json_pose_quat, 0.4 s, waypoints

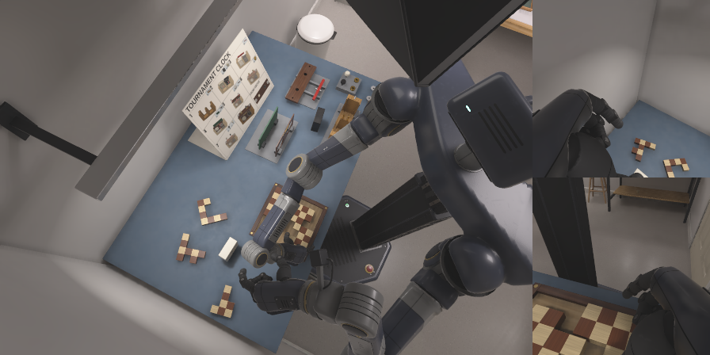R 349 19 57, -37 -43 -82, -76 65 0, 57, tips 15 -2 124, 15 96 125, 7 44 73, -10 40 64, -21 39 59. L 521 102 502, 13 -63 -77, -98 -20 0, 39, tips 15 -10 124, 16 -83 125, 6 -44 74, -10 -40 66, -22 -40 59. Base. Camera 538 155 1208, -11 -33 -94, -97 24 2
{"right": {"position": [0.349, 0.019, 0.057], "rotation": [0.270, 0.399, -0.868, 0.123], "gripper": 0.057, "thumb": [0.015, -0.002, 0.124], "index": [0.015, 0.096, 0.125], "middle": [0.007, 0.044, 0.073], "ring": [-0.010, 0.040, 0.064], "little": [-0.021, 0.039, 0.059]}, "left": {"position": [0.521, 0.102, 0.502], "rotation": [0.216, 0.728, -0.595, 0.264], "gripper": 0.039, "thumb": [0.015, -0.010, 0.124], "index": [0.016, -0.083, 0.125], "middle": [0.006, -0.044, 0.074], "ring": [-0.010, -0.040, 0.066], "little": [-0.022, -0.040, 0.059]}, "base": [0.000, 0.000, 0.000]}

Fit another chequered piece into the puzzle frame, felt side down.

{"right": {"position": [0.348, 0.018, 0.060], "rotation": [0.272, 0.398, -0.868, 0.123], "gripper": 0.053, "thumb": [0.015, 0.002, 0.124], "index": [0.015, 0.091, 0.125], "middle": [0.007, 0.044, 0.074], "ring": [-0.010, 0.040, 0.066]}, "left": {"index": [0.016, -0.084, 0.125], "middle": [0.006, -0.043, 0.074], "little": [-0.021, -0.040, 0.059]}}
